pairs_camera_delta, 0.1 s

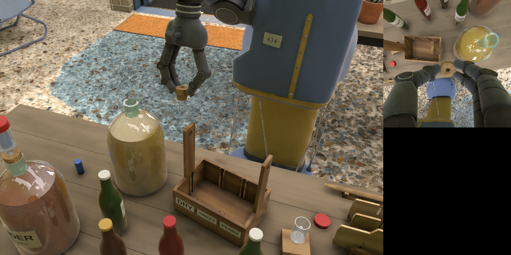R -23 -108 892, -8 87 48, -84 -32 44, 26, tips 0 -25 176, 15 23 178, -15 24 178. Base. Camera 1560, 0 -76 -65

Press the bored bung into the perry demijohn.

position x=-48 y=-7 z=+1 rotation rx=+5.3 ry=+6.7 rz=+3.6 grip=-15 thumb thumb_x=+0 thumb_y=+9 thumb_z=-3 index index_x=+0 index_y=-7 index_z=-1 middle middle_x=+0 middle_y=-8 middle_z=-2 | base forward=+0 left=+0 turn_left=+0.0
